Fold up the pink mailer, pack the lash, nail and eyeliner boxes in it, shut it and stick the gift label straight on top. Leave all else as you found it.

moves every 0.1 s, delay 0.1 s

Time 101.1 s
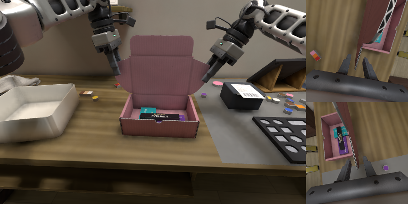C533 R544548365451587503507500600035e584519294 L472544370521598499493500400035e439508304 E503532

R500500500500500500493 L500500500500500500493
hold
R500500500500500500493 L500500500500500500493
hold
R500500500500500500495 L500500500500500500495
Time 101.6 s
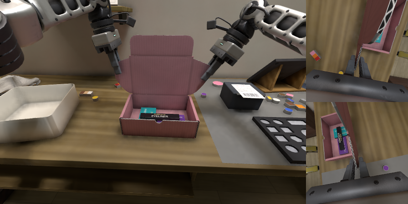C533 R545548365450587503507500600014e584519294 L472544370521598499493500400013e439508304 E503532

hold
R500500500500500500497 L500500500500500500497
hold
R500500500500500500497
hold
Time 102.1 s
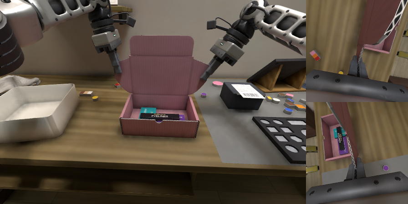C533 R545548365450587503507500600002e584519294 L472544370521598499493500400002e439508304 E503532

L500500500500500500497
R500500500500500500504
R500500499500501500500 L500500500500498500500
R500500497500508500500 L500500498500492500504
R499500495500515500500e525498488 L500500495500486500500
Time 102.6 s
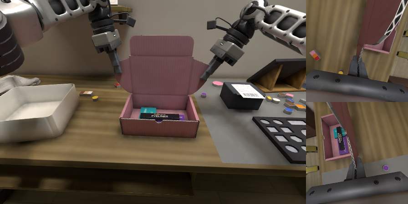C533 R545548365450587504508500600002e585519294 L472544369521598499494500400002e439508304 E503532

R499500494500517500500e526495484 L500500493500482500500
R498500493500518500500e522495487 L501500493500482500500
R498500493500518500500 L501500494500482500500e487489492
R497500494500518500500 L502500494500481500500
R497500494500518500500 L502500494500481500500
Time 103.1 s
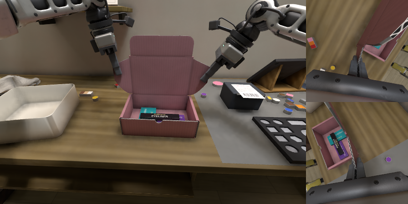C533 R544548361454586519538500593002e598518287 L472544366520598505525500403002e429503300 E503532

R496500494500518500500 L503500495500482500500
R496500495499519500500 L503499495499482500500
R496500496499519500500 L503499495499482500500
R496500496500518500500 L504500495500482500500
R495500495500518499500 L504500495500482500500
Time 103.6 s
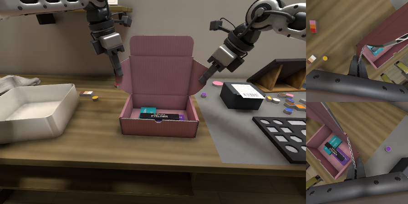C533 R542548358463586534568500574002e603515282 L473544363517598511556500417002e426499296 E503532

R495500496500518500500 L504499495500482500500
R494500496500518500500 L505499496500481500500
R494500497499518499500 L505500496500481500500
R494500497499518499500 L505500496500482500500e507490495
R494501497500518500500e490486501 L506500497500482500500
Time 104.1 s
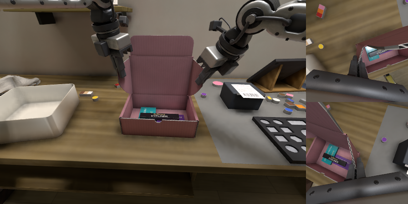C533 R539548356476586545588500547002e602510280 L476544361512598517582500442002e426495294 E503532

R494501497500518500500 L506500497501482500500
R494501497502518500500 L506501496502483500500
R494502496504517500500 L505502495505483499500e498494494
R494503495506516500500 L505502493507484499500e493495494
R494504494507516500500 L505503493508484498500
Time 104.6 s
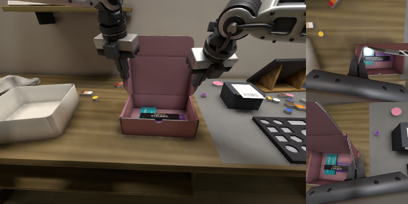C533 R536548354493584553599499514002e596503281 L479545358506597524596501472002e428490291 E503532

R494504495508516501500 L505503494508484497500
R495505495509515501500 L505504494509485497500e497492491
R497507494512509500500 L502506492513491498500e490495491
R499509492516503499500 L500508490516497499500e483497490
R500510492517501499500 L499509489517499499500e483499491
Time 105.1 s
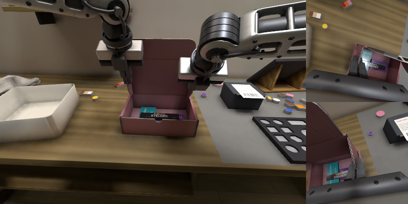C533 R533551351507573568599501489002e592500282 L481547355502591542600499498002e425486286 E503532

R500511493517501499500 L499510490518499499500e486500493
R500512493517501499500 L499511491518499499500e489503497
R500512493517501498500 L499512492518500499500e491507502
R500513495517501498500 L499513493518500499500e493511507
R500512496516501499500 L500512494517499499500e498510509
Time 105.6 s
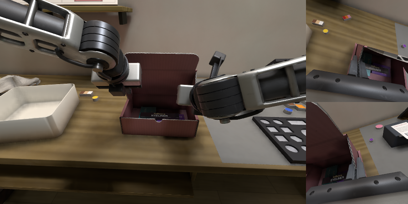C533 R532556347508546589599503489002e592503284 L481553349504571570600498497002e417487284 E503532

R500508497510501500500 L500507496510500499500e501506506
L500502499503500499500
hold
hold
L500499501500500500516
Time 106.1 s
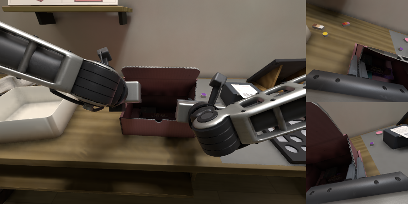C533 R532560346509531595599504489002e590507288 L481557347505559581600497497002e417490287 E503532

hold
hold
hold
L500498497
L499487482
L497477468500501501500
